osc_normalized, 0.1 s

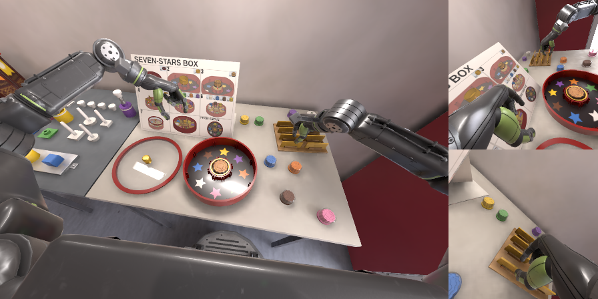R 511 -225 67, 0 -1 -100, 100 6 0, 8, tips 15 30 124, 16 63 125, 6 43 74, -10 41 66, -22 39 60. L 495 224 159, -26 -23 -94, -63 78 -1, 33, tips 15 -14 124, 15 -80 125, 6 -43 74, -10 -40 66, -22 -39 60. Base. Camera 96 8 505, 59 7 -80, 11 -99 0

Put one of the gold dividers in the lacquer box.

[0.000, 0.000, -0.019, 0.000, 0.000, 0.000, 0.82, 0.000, 0.000, 0.000, 0.000, 0.000, 0.000, 0.000, 0.000, 0.000, 0.000, 0.000, 0.000, 0.000, 0.000, 0.000, 0.000, 0.000, 0.000, 0.000, 0.000, 0.000, 0.31, 0.000, 0.000, 0.000, 0.000, 0.000, 0.000, 0.000, 0.000, 0.000, 0.000, 0.000, 0.000, 0.000, 0.000, 0.000, 0.000, 0.000, 0.000]
